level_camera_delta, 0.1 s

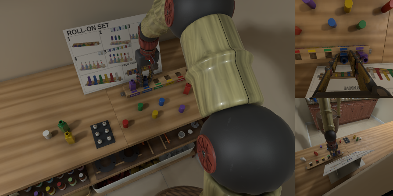R 32 733 619, -1 100 -1, -92 -1 -40, 38. Base. Camera 796, 5 82 57, 100 -6 0

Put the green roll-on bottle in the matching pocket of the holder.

R500496500 B500500500
